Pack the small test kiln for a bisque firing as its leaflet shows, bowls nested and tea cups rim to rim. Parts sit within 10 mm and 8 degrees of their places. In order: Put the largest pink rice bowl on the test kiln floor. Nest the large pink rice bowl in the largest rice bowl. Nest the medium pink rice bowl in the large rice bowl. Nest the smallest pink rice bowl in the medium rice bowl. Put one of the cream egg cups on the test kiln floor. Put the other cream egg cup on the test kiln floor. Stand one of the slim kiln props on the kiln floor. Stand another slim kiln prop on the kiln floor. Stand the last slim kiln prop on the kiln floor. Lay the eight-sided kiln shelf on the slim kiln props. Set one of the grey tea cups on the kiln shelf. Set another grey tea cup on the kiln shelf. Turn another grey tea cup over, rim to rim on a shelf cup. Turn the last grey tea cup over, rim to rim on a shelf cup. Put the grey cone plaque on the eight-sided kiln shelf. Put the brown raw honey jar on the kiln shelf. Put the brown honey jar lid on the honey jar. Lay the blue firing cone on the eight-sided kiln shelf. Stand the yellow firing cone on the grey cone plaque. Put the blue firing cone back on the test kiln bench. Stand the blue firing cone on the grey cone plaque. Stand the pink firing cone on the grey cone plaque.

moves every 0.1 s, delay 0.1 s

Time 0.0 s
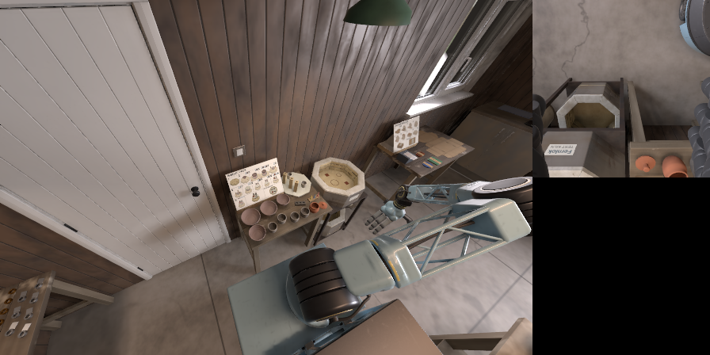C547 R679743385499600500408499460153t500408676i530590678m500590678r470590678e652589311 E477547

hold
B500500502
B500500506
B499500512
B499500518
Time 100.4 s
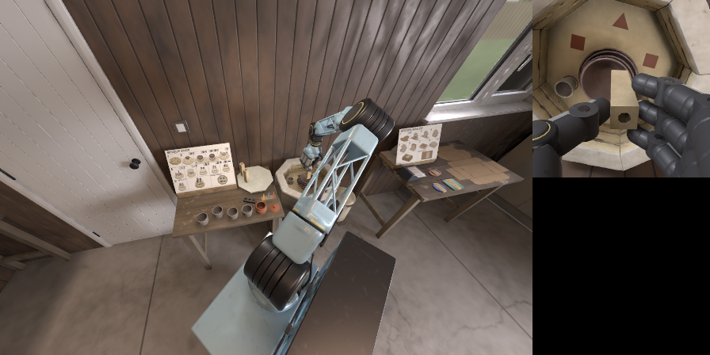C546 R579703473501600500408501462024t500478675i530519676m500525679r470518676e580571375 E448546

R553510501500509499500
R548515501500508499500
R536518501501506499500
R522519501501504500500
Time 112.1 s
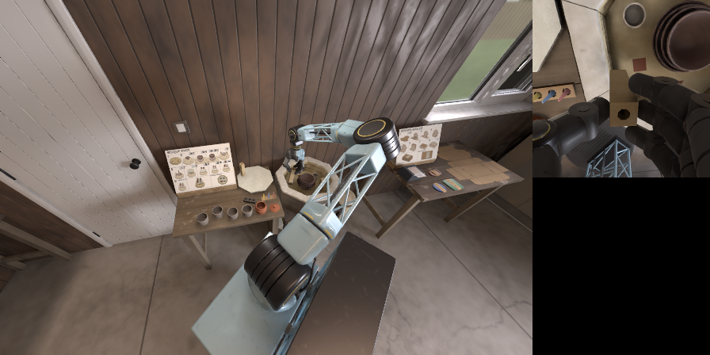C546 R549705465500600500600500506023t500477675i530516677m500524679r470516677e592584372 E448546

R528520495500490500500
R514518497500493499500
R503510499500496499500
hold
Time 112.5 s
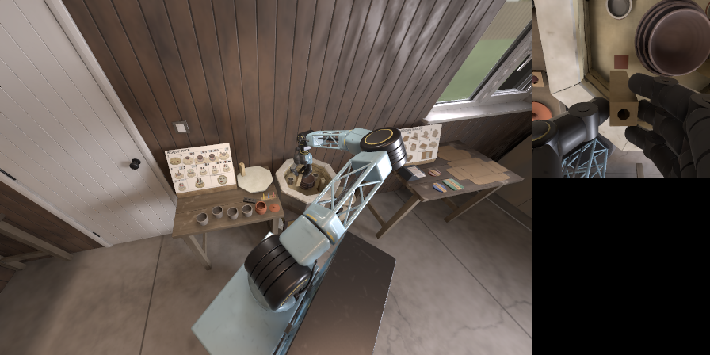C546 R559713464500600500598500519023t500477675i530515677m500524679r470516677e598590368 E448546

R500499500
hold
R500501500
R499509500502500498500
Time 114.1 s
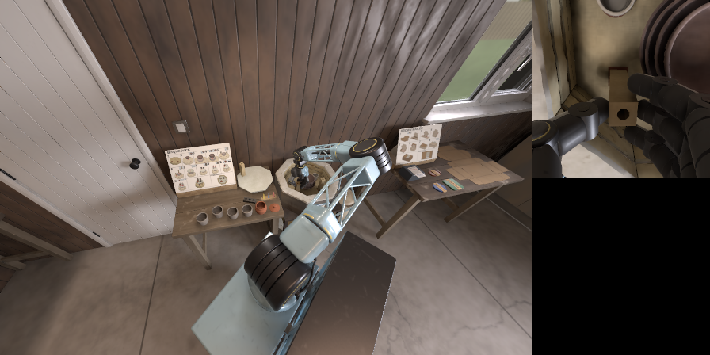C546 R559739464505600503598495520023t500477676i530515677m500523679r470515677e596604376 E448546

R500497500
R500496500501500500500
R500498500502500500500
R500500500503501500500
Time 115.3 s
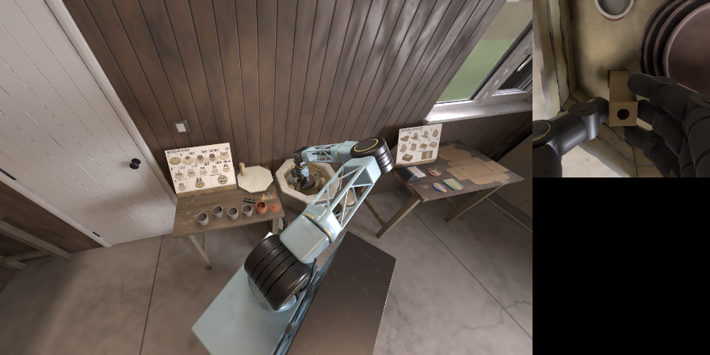C546 R559739464505600506598494519023t500477676i530515677m500523679r470515677e597603375 E448546

Ri500501500r500501500
Ri500502500r500502500
Rt500499500m500501500
Rt500496500i500504500m500503500r500504500
Rt500492500i500510501m500506499r500510501
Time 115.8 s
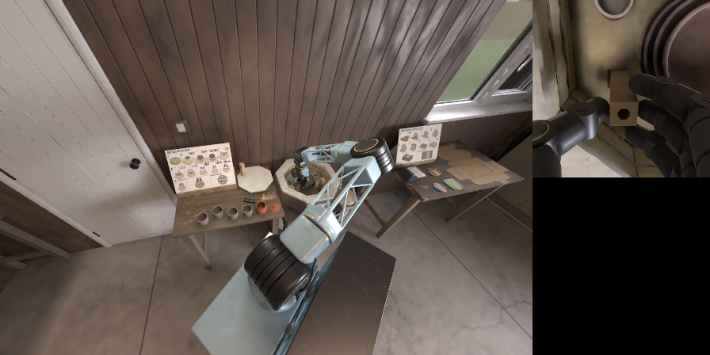C546 R559739464505600506598494519027t500475676i530516677m500526680r470517677e597603375 E448546

Rt500490500i500514501m500507499r500513501
Ri500512501m500505499r500512501
Rt500496500i500508501
Rr500504500
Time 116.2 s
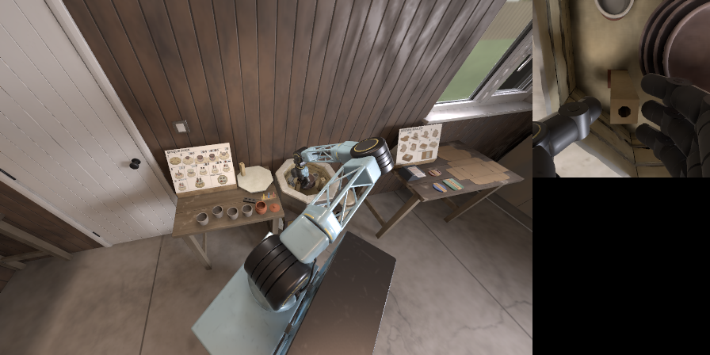C546 R559739464505600506598494519043t500466676i530529678m500532679r470529678e597603375 E448546

R499497500
R498487500i500501500r500501500
R496474501500499500500
R486464505501497500500
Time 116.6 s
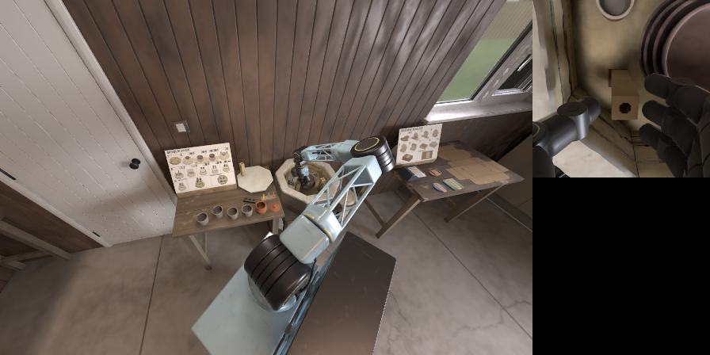C546 R559735464505600506598494519044t500466676i530532678m500533678r470532678e597602374 E448546

R474461508501496500500
R462465512501494501500m500499500e487484507
R456471514501493501500e485491511
R452479516502492501500
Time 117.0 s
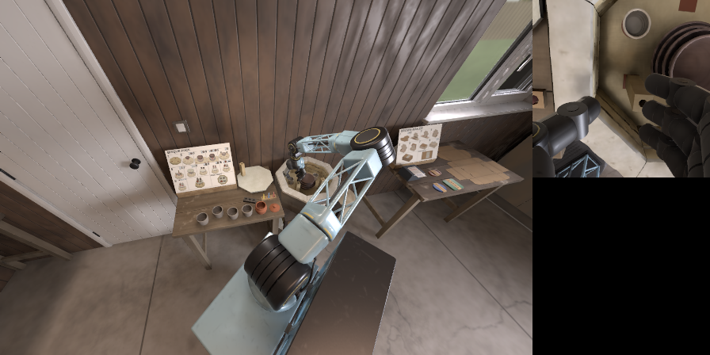C546 R548721468504600508597495526044t500466676i530532678m500533678r470532678e594593375 E448546

R451483517502492501500
R449486517502492502500
R449488517502492502500
R448491517502492502500
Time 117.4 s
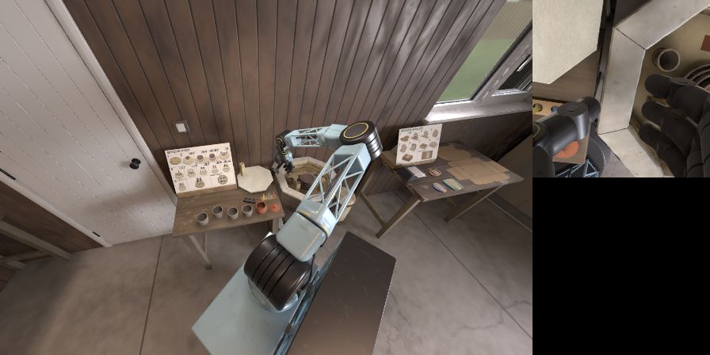C546 R527714475501599511593495536043t500466676i530532678m500532678r470532678e585592382 E448546

R448492518502492502500
R449494517502492502500
R449494517502492502500
R448495517502492502500
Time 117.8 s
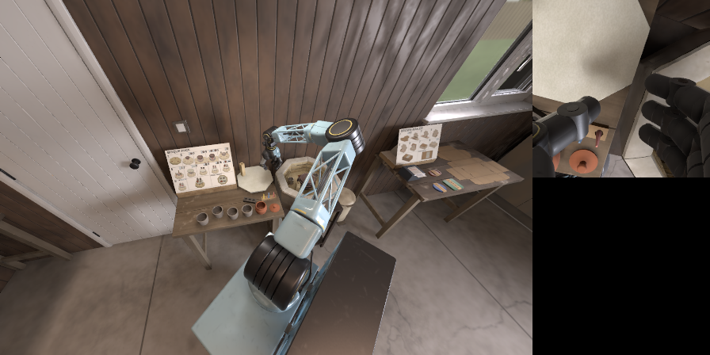C546 R506711482497599513589497546043t500466676i530532678m500532678r470532678e575593390 E448546

R448495517502491502500
R448496517502491502500e472515519
R448496517502492502500
R448496518502492503500
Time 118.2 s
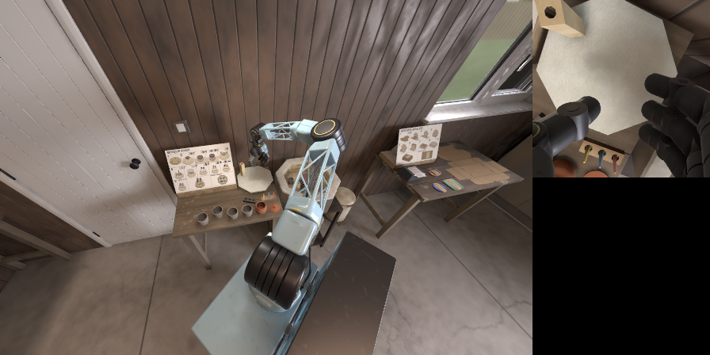C546 R485709489493599514582498557043t500466676i530532678m500532678r470532678e563598398 E448546

R449496517502492503500
R450496517502492502500
R452496516502492502500
R461497513501494502500
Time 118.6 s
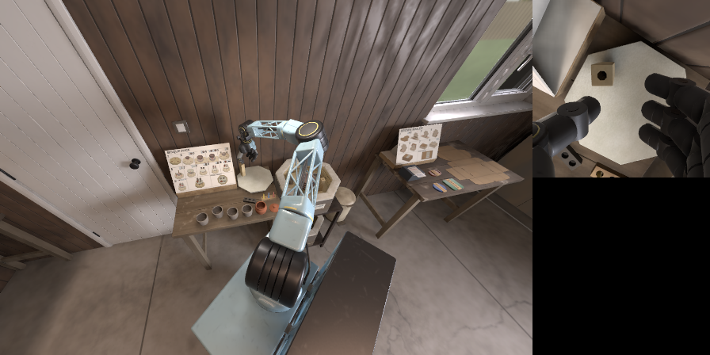C546 R464708496488598515575499566043t500466676i530532678m500532678r470532678e549604405 E448546

R473498509501496501500
R486498505501498501500
hold
R500500500
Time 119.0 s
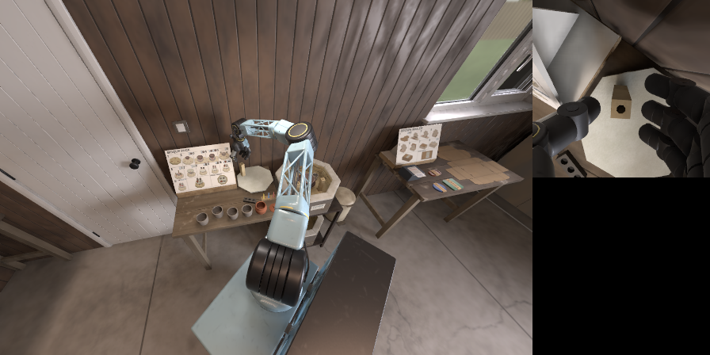C546 R454707500486598515572500570043t500466676i530532678m500532678r470532678e540607408 E448546

hold
R501501499
R504509496
R508518493500501500500
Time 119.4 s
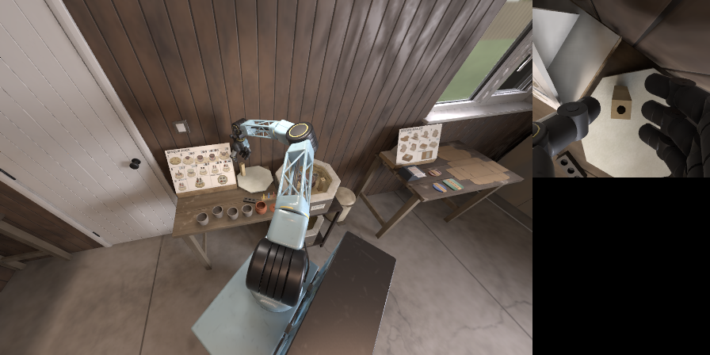C546 R454707499486598515572500570043t500466676i530532678m500532678r470532678e540607408 E448546

R509527493
R507530494500501500500
R504526496
R501519498
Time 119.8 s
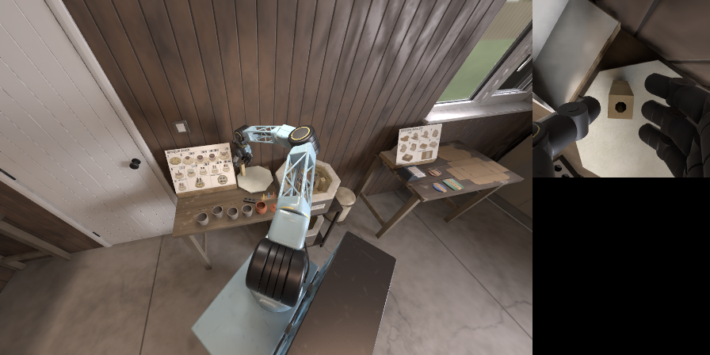C546 R457718497486598515572500569043t500466676i530532678m500532678r470532678e543611408 E448546

R500510499
hold
R500499500
hold
Rt500502500i500498500m500498500r500499500
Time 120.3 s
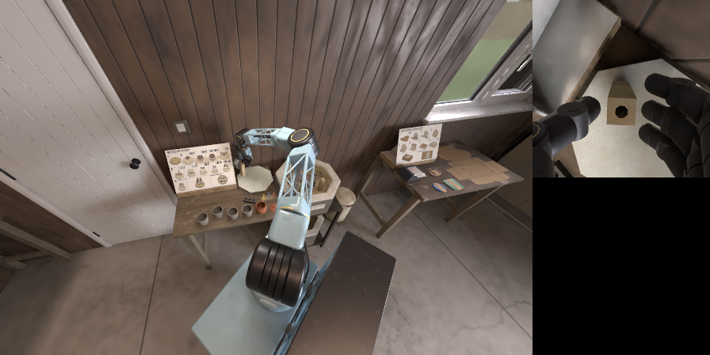C546 R457722497486598515573500569043t500466676i530532678m500532678r470532678e543614409 E448546

Rt500506500i500494500m500494500r500495500
Rt500509500i500491500m500491500r500492500
Rt500511500i500489500m500489500r500489500
Rt500511500i500494500m500494500r500489500
Rt500506500i500494500m500494500r500495500
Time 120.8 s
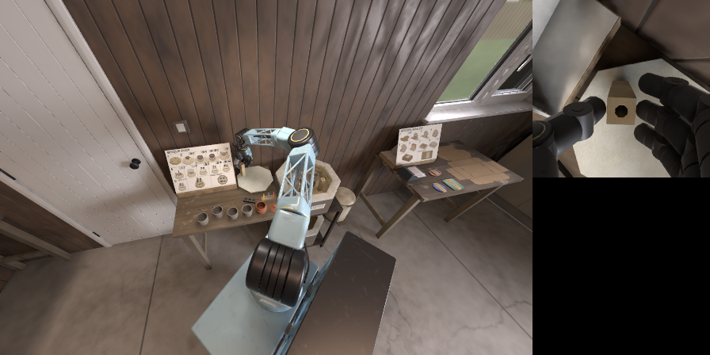C546 R457722497486598515573500569028t500473676i530524678m500524678r470525678e543613409 E448546

Rt500499499i500496500m500499499r500496500
Rt500504498i500498499m500495498r500500499
Rt500508497i500498499m500493498r500499499
Rt500512496i500497498m500492498r500498499
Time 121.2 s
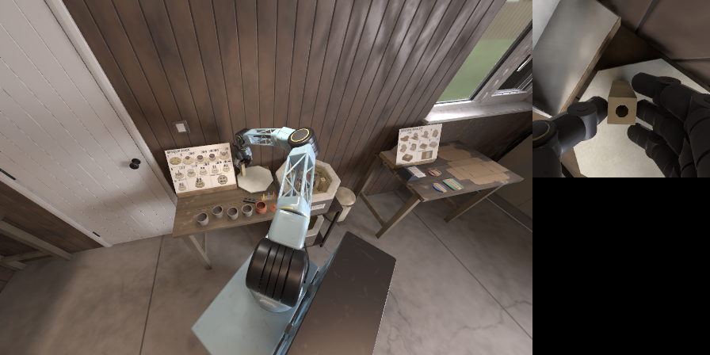C546 R457722497486598515573500569025t500475676i530518678m500523679r470519678e543613408 E448546

hold
Rm500491497
R500498500m500489497
R501491500t500507498r500499500
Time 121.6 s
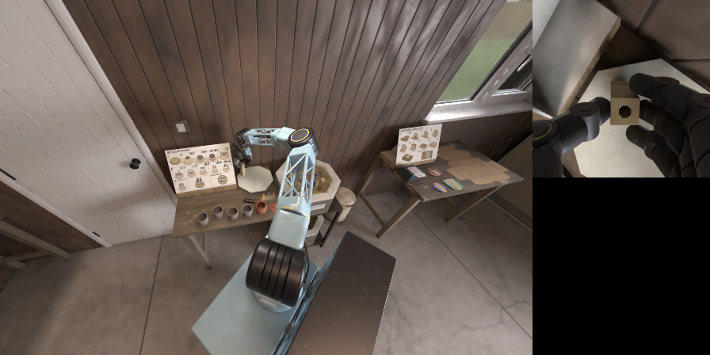C546 R457722497486598515573500569023t500479675i530516676m500525679r470517677e543613408 E448546

R505482500500501500500
R518474501500503500500
R534472503500505500500
R548475505500506500500
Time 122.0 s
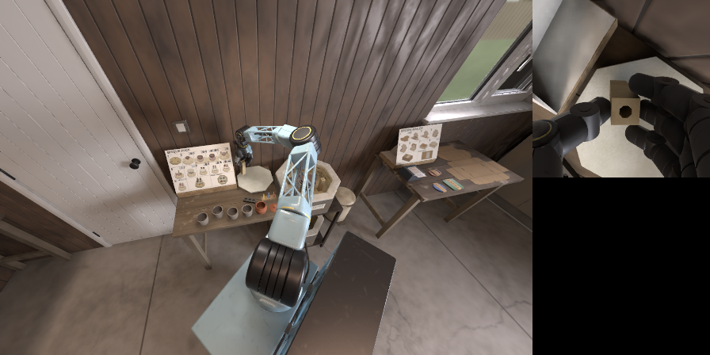C546 R460716497486598516574500568023t500479675i530516676m500525679r470516677e545609407 E448546

R554480506500507500500
R557486506500507500500
R558488506500508500500
R559491505500508500500
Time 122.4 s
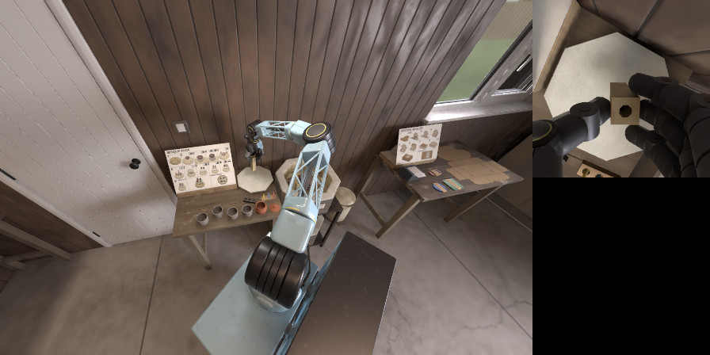C546 R481708499488598517580499560023t500479675i530516676m500525679r470516677e558603401 E448546

R558492506500508500500
R558494506500507500500
R559494506500508500500i500499500m500488496
R560495506500508500500
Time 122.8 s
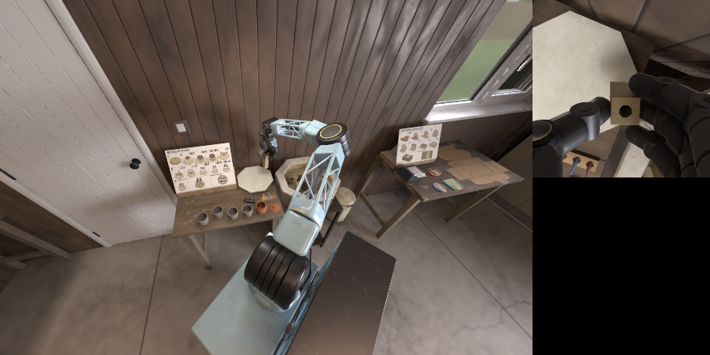C546 R505705502489598519586500551023t500479675i530516676m500525679r470516677e570601395 E448546

R559496506500508499500
R558497506500508499500
R558498506500508500500
R560499506500508500500
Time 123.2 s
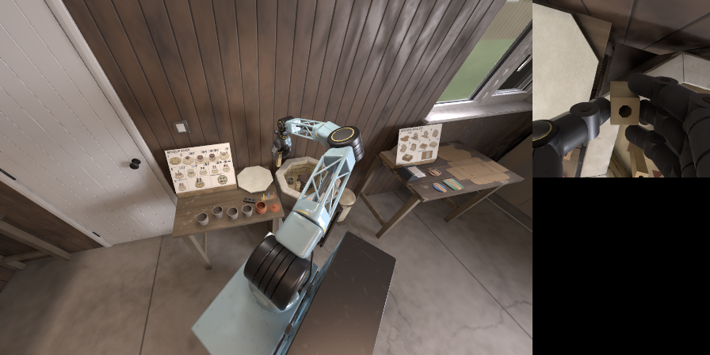C546 R529703504492598520591500541023t500478676i530515676m500525679r470516677e579601389 E448546

R559501505500508500500
R558503506500508499500
R557506506500508499500
R555511505500507499500
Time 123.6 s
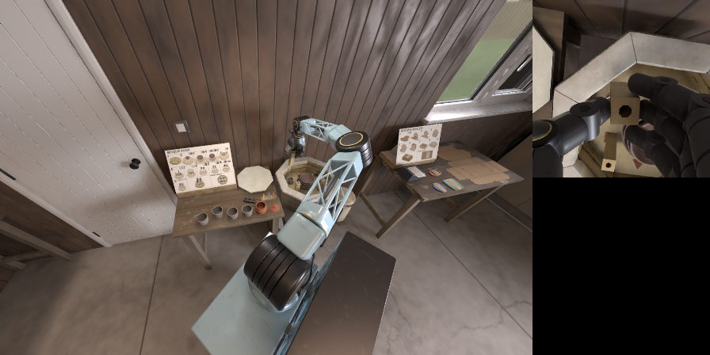C546 R553704507494598520595500531023t500478676i530515676m500525679r470516677e586604385 E448546

R548515504500506500500
R533518503500504500500
R518518502500503499500
R506512501
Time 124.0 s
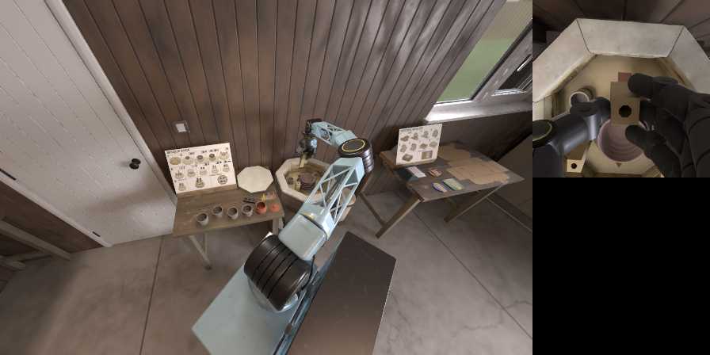C546 R573709509495598520597501522023t500478676i530515676m500525679r470516677e589611384 E448546

hold
R500498499501500500500
R500498499
hold
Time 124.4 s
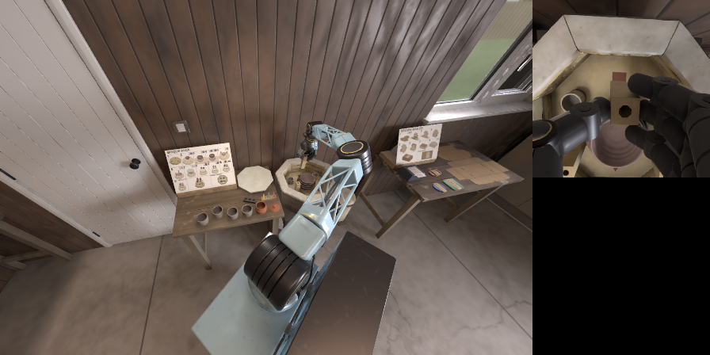C546 R574713509496598520598500521023t500478676i530515676m500525679r470516677e589613385 E448546

R499501500
R498508500501503498500
R497518500501505496500m500487496r500499500
R497532500501504497500
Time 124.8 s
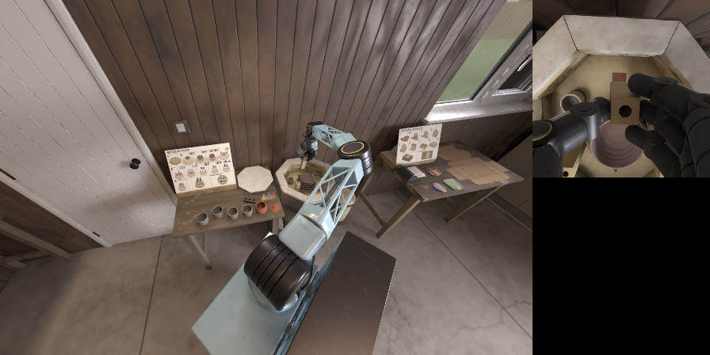C546 R574714509497598521598499520023t500478676i530515676m500525679r470516677e589613385 E448546

R498543500
R500546500
R500541500
R500530499
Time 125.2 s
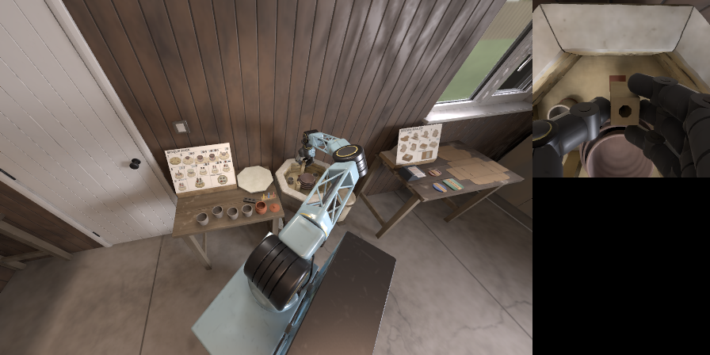C546 R573730509500598522599496516023t500478676i530515676m500525679r470515677e586621387 E448546

R500519499
R500509499
hold
R500499500
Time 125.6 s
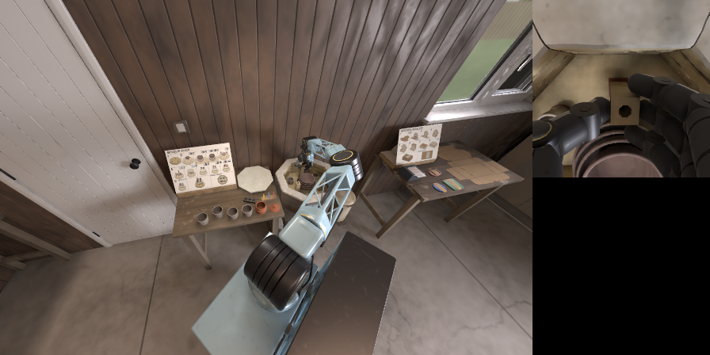C546 R574739509500598522599496516023t500478676i530515676m500525679r470515677e586627388 E448546

hold
Rt500505499m500490497
Rt500502500m500497499
Rt500499500m500501500
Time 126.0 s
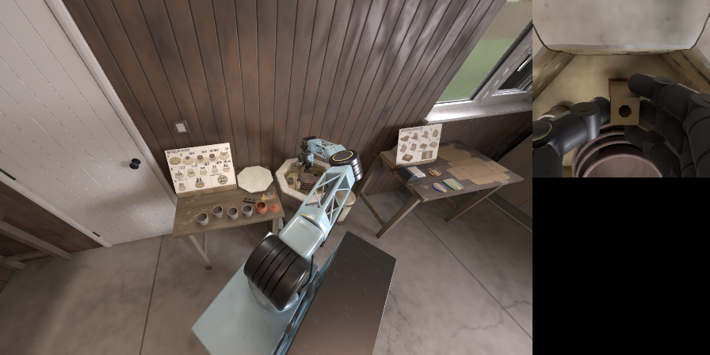C546 R574739509500598522599496516024t500478676i530515676m500525679r470515677e586627388 E448546

Ri500501500r500501500
Rt500499499i500502500m500501500r500502500
Rm500501500
Rt500497500i500504500m500503500r500504500
Rt500493500i500509501m500505499r500509501
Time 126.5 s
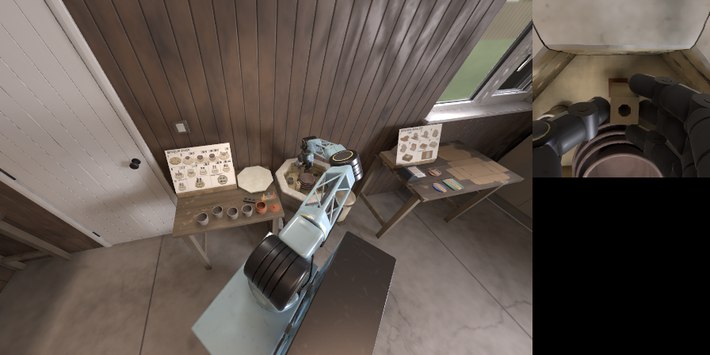C546 R574739509500598522599496516027t500476676i530516676m500527679r470517677e586627388 E448546

Rt500490500i500513501m500507499r500513501
Rt500490500i500513501m500507499r500513501
Ri500509501m500503499
Ri500505501r500505500
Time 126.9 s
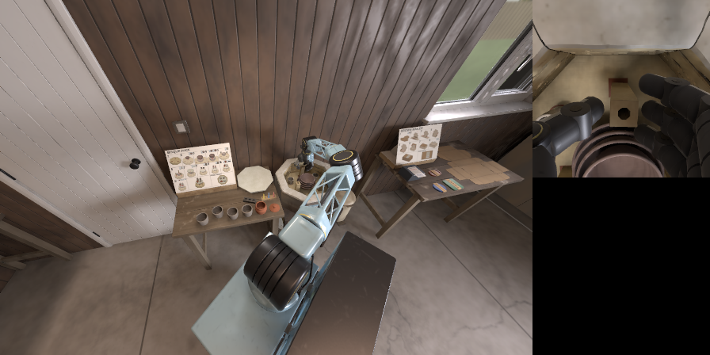C546 R574739509500598522599496516042t500468676i530528677m500533679r470528678e586627388 E448546

R500498500500501500500
R500488500499503500500
R498475499499507501500i500501500
R493467497498512502500
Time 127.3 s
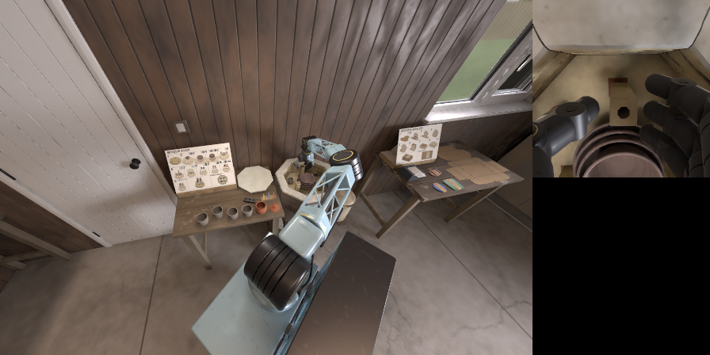C546 R574738509501598521599496515046t500465676i530532678m500534678r470533678e586626388 E448546

R486468493497516502500
R475477488497519503500
R465487484497520503500
R458496480498519503500
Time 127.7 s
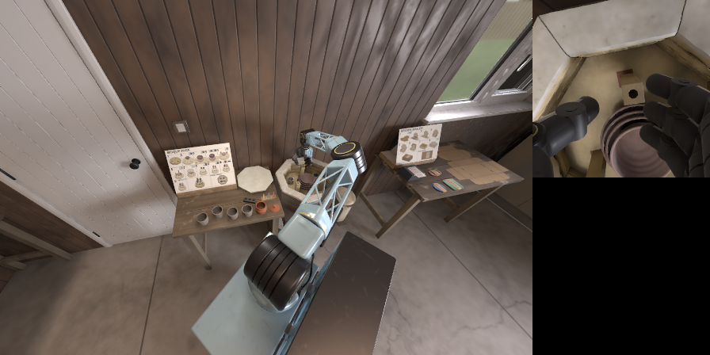C546 R568726507502598518600499494046t500464676i530533678m500534678r470533678e585615388 E448546

R455499480498519504500
R454502478498519504500
R455501478498519504500
R454501478498519504500
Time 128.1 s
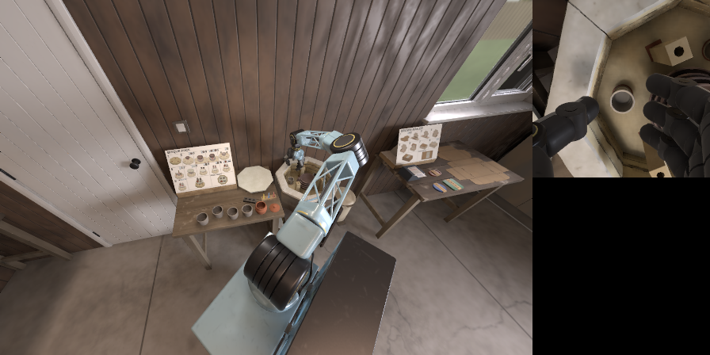C546 R551725498502599515594503466046t500464676i530533678m500534678r470533678e582606389 E448546

R454501478498519505500
R454501478499519505500
R454501478499519505500e488487504
R454501478499520504500e486487505
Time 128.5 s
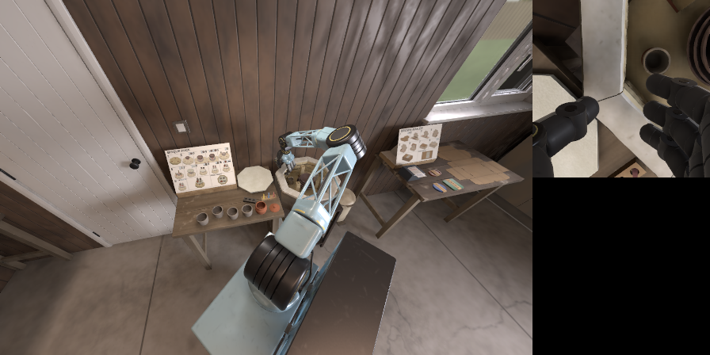C546 R532726489500599513581508442046t500464676i530533678m500534678r470533678e577599390 E448546

R455501478499520504500
R455501478500519505500
R454501478500519505500
R455501478500519504500
